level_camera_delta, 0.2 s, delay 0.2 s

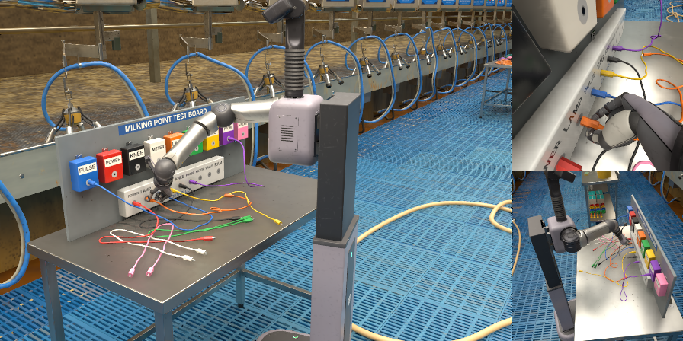R -388 657 1761, -72 67 18, 56 40 72, 7, tips 9 27 103, 12 55 107, 5 38 53, -8 36 47. Base. Camera 1530, 0 30 95, 100 0 0

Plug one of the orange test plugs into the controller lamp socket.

R515501492499496499503t503497501i500501499m500498507r500498508 B500500500
